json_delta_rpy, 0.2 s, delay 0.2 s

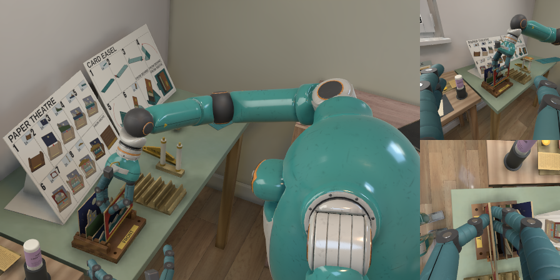R 536 34 915, 19 36 -91, 97 -19 13, 0, tips 0 -7 145, 12 7 147, -12 7 146. L 379 292 1052, 62 -78 -8, -78 -62 -4, 126, tips 0 75 145, 12 -74 147, -12 -74 147. Base. Camera 147 896 1790, 14 -81 -57, -97 -23 9

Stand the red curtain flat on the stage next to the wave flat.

{"right": {"position": {"x": 0.1, "y": -0.2, "z": -4.4}}}
